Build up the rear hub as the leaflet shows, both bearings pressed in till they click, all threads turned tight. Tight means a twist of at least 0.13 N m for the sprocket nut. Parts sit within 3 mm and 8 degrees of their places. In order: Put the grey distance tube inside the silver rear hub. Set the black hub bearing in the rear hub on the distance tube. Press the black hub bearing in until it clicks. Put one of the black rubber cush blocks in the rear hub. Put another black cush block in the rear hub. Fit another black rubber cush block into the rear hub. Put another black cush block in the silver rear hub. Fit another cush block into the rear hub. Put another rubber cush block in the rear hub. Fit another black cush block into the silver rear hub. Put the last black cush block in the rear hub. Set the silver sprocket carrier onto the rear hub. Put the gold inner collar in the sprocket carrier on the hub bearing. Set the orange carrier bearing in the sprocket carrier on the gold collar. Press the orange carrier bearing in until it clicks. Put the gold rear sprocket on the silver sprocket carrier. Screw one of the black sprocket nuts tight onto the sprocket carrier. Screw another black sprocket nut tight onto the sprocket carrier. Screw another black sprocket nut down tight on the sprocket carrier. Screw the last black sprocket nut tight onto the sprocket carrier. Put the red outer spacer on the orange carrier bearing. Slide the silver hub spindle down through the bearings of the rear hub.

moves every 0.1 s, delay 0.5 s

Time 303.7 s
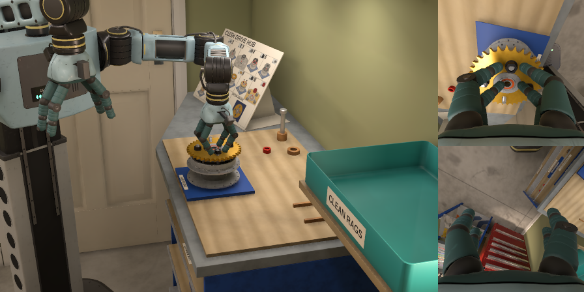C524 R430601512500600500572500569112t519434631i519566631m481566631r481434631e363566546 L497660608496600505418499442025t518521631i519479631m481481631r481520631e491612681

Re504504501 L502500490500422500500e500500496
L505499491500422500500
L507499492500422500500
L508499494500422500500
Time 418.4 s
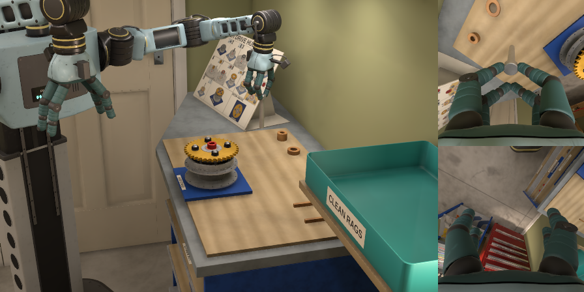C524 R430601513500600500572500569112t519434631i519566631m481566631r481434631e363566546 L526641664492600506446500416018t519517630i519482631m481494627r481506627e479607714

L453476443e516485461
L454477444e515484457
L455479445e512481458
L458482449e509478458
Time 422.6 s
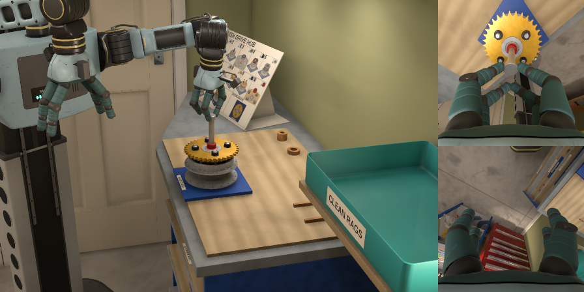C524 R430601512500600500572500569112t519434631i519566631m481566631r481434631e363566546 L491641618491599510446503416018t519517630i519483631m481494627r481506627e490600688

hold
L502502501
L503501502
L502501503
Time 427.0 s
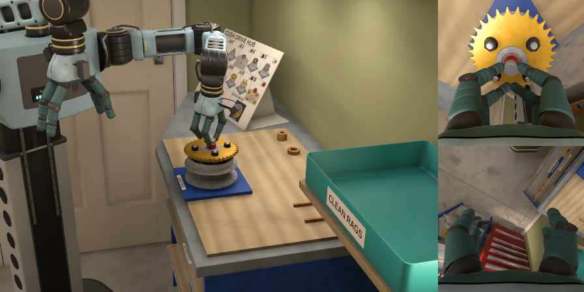C524 R430601512500600500572500569112t519434631i519566631m481566631r481434631e363566546 L492657618491599509446503416018t519517630i519482630m481493627r481507627e490605689

L465450493499500501500t500510500i500489500m500481502r500518502
L451459489499500501500r500510501
L445469488499500501500
L450478489m500497500
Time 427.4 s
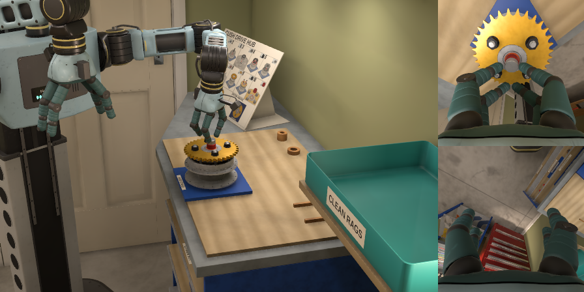C524 R430602512500600500572500569112t519434631i519566631m481566631r481434631e363566546 L492651618491599509446503416032t519525631i519476631m481486628r481514628e490603689

L461486492
L476492495r500501500
L487496498
hold
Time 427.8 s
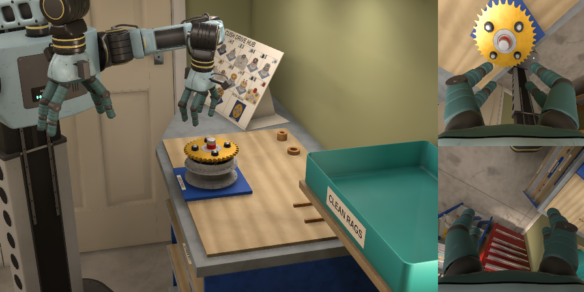C524 R430601513500600500572500569112t519434631i519566631m481566631r481434631e363566546 L482637615491599508446501416058t519538631i519463631m481464631r481536631e490598685

hold
hold
hold
hold
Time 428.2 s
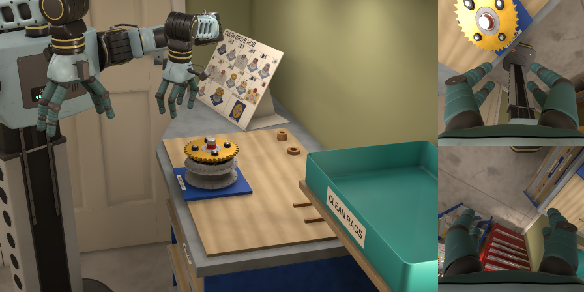C524 R430602512500600500572500569112t519434631i519566631m481566631r481434631e363566546 L470632612490599507446501416059t519538631i519463631m481462631r481537631e490596681

hold
hold
hold
hold
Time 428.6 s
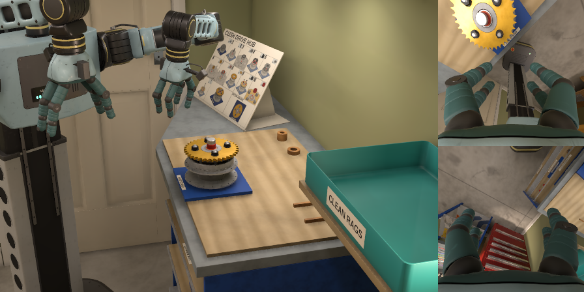C524 R430601512500600500572500569112t519434631i519566631m481566631r481434631e363566546 L470632612490599507446501416059t519538631i519463631m481462631r481537631e490596681

hold
hold
hold
hold
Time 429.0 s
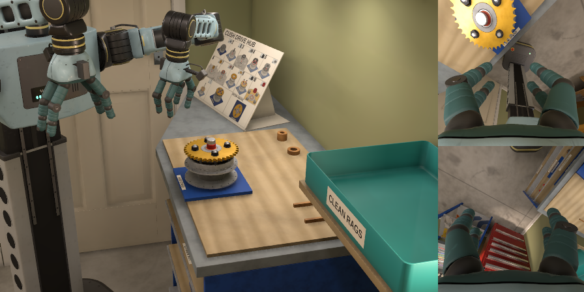C524 R430601512500600500572500569112t519434631i519566631m481566631r481434631e363566546 L470632612490599507446501416059t519538631i519463631m481462631r481537631e490596681

hold
hold
hold
hold
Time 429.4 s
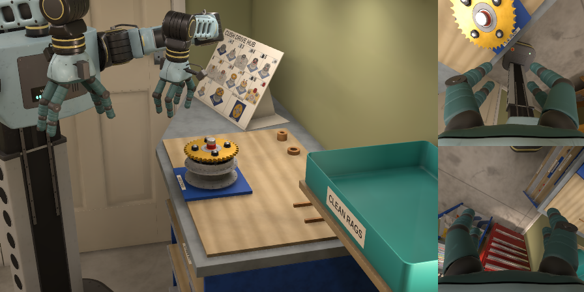C524 R430601512500600500572500569112t519434631i519566631m481566631r481434631e363566546 L470632612490599507446501416059t519538631i519463631m481462631r481537631e490596681

done
